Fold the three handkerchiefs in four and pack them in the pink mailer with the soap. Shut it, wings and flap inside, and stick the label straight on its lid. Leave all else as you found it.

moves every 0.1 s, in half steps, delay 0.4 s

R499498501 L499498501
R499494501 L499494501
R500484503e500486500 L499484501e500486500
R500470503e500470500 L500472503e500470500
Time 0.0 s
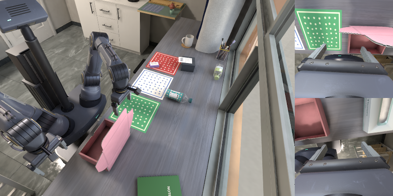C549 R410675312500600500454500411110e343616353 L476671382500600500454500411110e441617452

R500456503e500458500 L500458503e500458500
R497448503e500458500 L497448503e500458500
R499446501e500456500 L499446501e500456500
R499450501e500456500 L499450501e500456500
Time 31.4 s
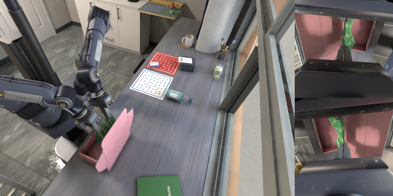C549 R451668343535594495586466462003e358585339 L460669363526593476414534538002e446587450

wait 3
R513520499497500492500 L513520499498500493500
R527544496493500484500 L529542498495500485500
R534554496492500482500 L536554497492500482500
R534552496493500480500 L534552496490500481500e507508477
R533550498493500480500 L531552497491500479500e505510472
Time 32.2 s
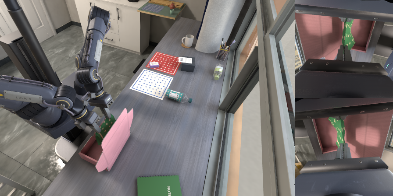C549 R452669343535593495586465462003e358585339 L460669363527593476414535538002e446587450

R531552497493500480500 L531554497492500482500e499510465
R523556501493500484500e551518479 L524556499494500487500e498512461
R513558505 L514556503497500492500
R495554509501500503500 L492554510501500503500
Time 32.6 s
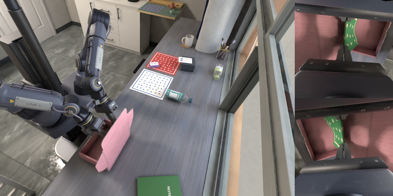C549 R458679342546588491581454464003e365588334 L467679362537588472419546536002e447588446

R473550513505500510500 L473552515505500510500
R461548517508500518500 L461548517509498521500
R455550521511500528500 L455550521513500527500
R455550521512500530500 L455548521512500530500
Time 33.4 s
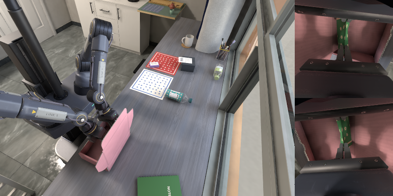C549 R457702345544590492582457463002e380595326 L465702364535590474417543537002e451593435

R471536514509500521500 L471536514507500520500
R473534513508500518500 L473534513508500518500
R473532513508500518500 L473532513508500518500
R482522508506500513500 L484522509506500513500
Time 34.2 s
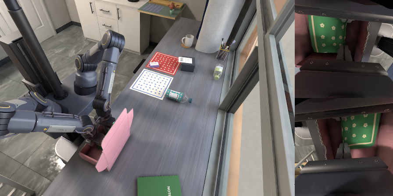C549 R442719352510599508591494460002e390606317 L450719371501599488409506540002e464605431

hold
R499498502500500500510 L499500502500500500511
hold
R500498500
R499500502
R492504505501500503500 L492502505499500502500
R481502510502500507500 L484502509500500504500
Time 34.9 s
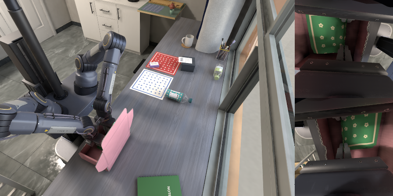C549 R441721352508599509591496460002e390607316 L450721371499599489409503540002e465607431

R482480508 L484482509502500505500
R490452505 L489454506
R497426501e451470511 L498426506
R501410498 L505410504
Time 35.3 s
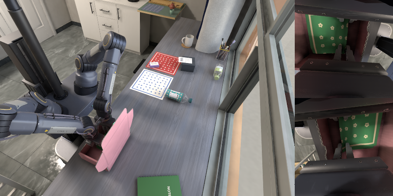C549 R441721352507599509591497460012e391607316 L449721372498599489408503540013e465607431

R504398495 L509396504
R505400493 L507398503
R503432497 L505434504e495486535
L501478503e504500512
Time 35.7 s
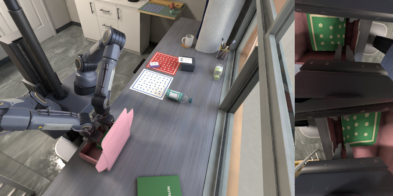C549 R438712353505599509591499460012e384603318 L447713373496599490408500540013e464603436

hold
hold
hold
hold
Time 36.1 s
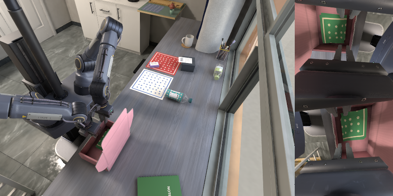C549 R439694352505599509591499459012e373595323 L448694373496599490408501540013e461597446

R493476495500508500500 L518502541500496500540
R491456490501514498500 L538502584502492501540
R488444491501518498500 L547500606502490501540
R489446489501518498500 L545502605502490501540
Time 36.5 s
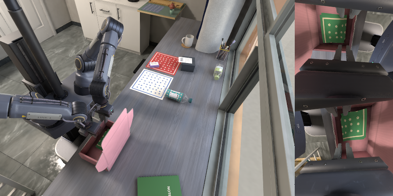C549 R439694352505599509591500460012e373595323 L449694373496599490408500540013e462597446

R487446484501520498500 L547502604503490499540
R484450481501520498500 L546502602503490499540
R479456477501520498500 L547502604503490499540
R476466474503520499500 L546502604503490499540
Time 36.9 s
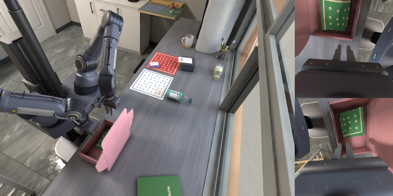C549 R437685350506599509587499451012e367592328 L456694389496600491406499535024e460594458

R477476472503524499500 L544502601503490499533
R477484472501526498500 L546502602502490501500
R477488472501526498500 L546502602502490501500
R475490471501526496500 L546500604503490499500
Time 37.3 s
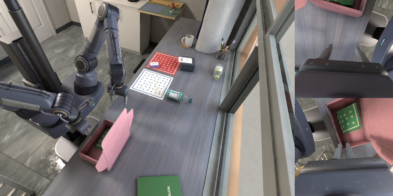C549 R435676346509599509580498440012e358586337 L465695408497600492404499529072e454590475

R474494468501526496500 L544500603503490499500
R471496465501528498500 L546502604503490499500
R471498465501528498500 L546502602503490499500
R469500464501526498500 L546502602504488500500
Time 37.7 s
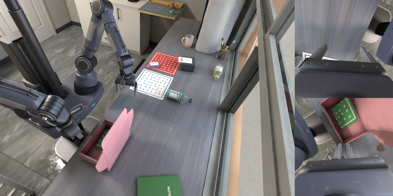C549 R429672339512599508566498425012e352583345 L476695432497600493402499521105e444588486

R469500464501526498500 L544502601504488500500
R471498465501526496500 L544502601503490499500
R471498465501526496500 L545502599503490499500
R469498464501526498500 L544502601503490499500
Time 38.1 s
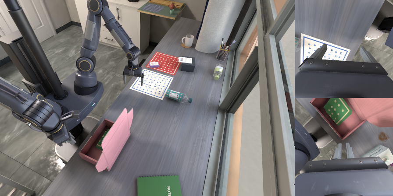C549 R424671332516599506550498413012e348582353 L486696454498600494401499513105e438587490

R470500462501526498500 L544502601503490499500
R470500462501526498500 L546500602503490499500
R470498462501526498500 L546502602503490499500e526522527
R470498462501528496500e508496518 L546502604503490499500e527526530
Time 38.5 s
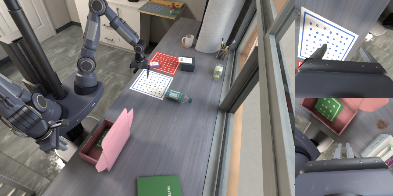C549 R418671324519598504532498405012e347581359 L496696475498600496400499506105e438588492

R471500465501526496500 L544502601503490499500e530528529
R469500464501526498500 L546500602503490499500e532532528
R474500468501526498500 L545500599503490499500
R475504471501526498500 L544502601503488499500
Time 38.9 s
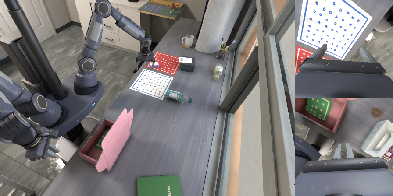C549 R412671317521598502516498401012e347580362 L505697494499600497400499499105e443591497

R480510473501520498500 L545504599503488499500
R484518475501514498500 L542508596503490499500
R492530482501508498500 L533530575503492499500
R499536491 L521548551
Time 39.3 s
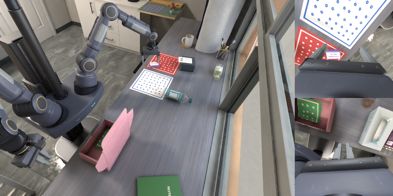C549 R406671309523597498494499400012e348579364 L516698518499600498400499491105e450598503

R503524497 L510536523503498499500
hold
R498500499 L498498499
hold
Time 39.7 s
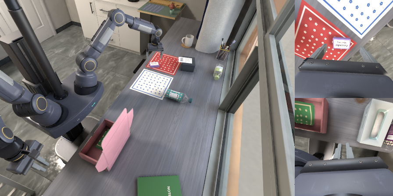C549 R404676305524597496484500401012e349580361 L524702536499600499401499484105e458609509

hold
hold
R496500499 L499496497
R495500496 L497496497
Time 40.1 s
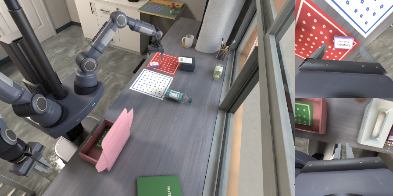C549 R404678304524597496485500401012e349580358 L525706538500600500401500484105e460613511

L497496497
hold
hold
L498522506500500500491
L498544512
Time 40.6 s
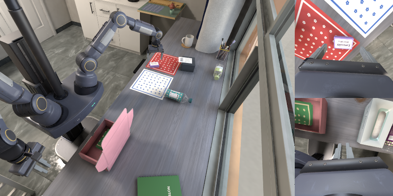C549 R404678304524597496485500401012e349580358 L525706538500600500401500484105e460613511

L498552512
L498544506
L497540501
L498536499
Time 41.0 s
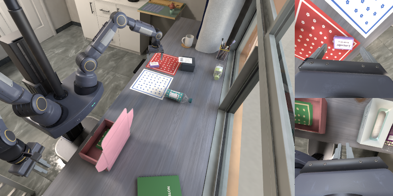C549 R404679304524597496485500401012e349580358 L525708539500600500401500484105e460613511

L498524499
hold
hold
hold
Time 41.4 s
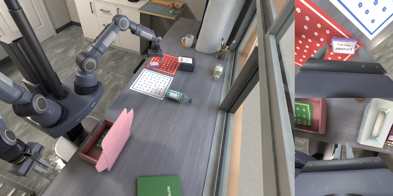C549 R404678304524597496485500401012e349580358 L525718540500600500401500484096e463619513

L498498499500498500495
hold
L498498499500500500495
hold
L498496499501500498495
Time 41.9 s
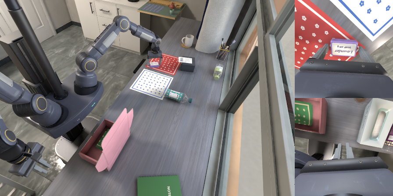C549 R404678304524597496485500401012e349580358 L525720540500600500401500484096e464620514

hold
L498498499500500500495
L497498501500500500495
L498498499500500500495
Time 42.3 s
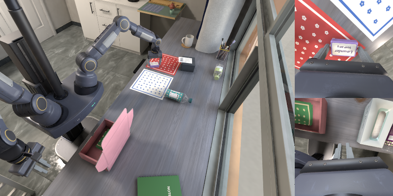C549 R404678304524597496485500401012e349580358 L525720540500600500401500483091e464620514

L498498499500500500495
L498498499500500500495
L498498499500500500495
hold
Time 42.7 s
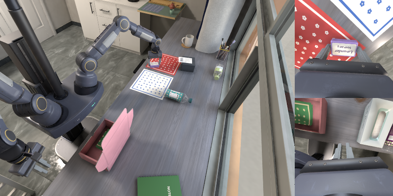C549 R404678304524597496485500401012e349580358 L525720540500600500401500483083e464620514

L498498499500500500495
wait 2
L496460499
L494424493
L486412471501504498500
L473432442498508499500
L464452417500510500500
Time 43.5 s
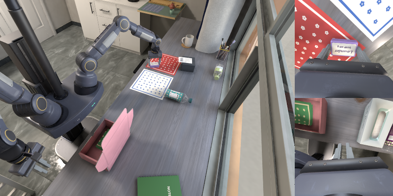C549 R404678304524597496485500401012e349580358 L525720540500600500401500483079e464620514

L459470402500510500500
L456478397500510500500
L456480399497512501500
L456480399499512502500
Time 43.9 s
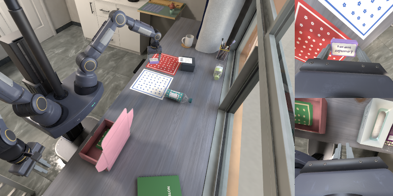C549 R404678304524597496485500401012e349580358 L523706534500600500401500486079e458609509

L456480399500512500500
L456480397500512500500
L454482398500510500500
L456484399497510501500
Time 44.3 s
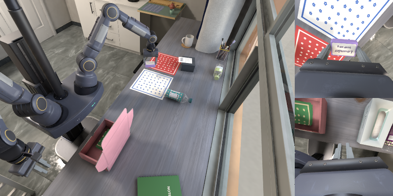C549 R404679304524597496485500401012e349580358 L514701513500600500400500493079e450598502

L456486399497512501500
L456490397500510500500
L454492396500508500500
L456494399500506500500
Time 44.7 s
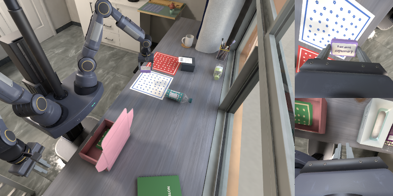C549 R404679304524597496485500401012e349580358 L505697491500600501400500502079e443590495

L456496397498508499500
L456498397497508501500
L457498400499508502500e523506490
L454498396500508500500
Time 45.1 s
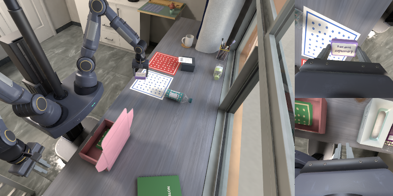C549 R404679304524597496485500401012e349580358 L496695470500600500400500509079e438587491

L454498396500508500500
L454498396498506499500
L456498397497506501500
L454498396499508502500
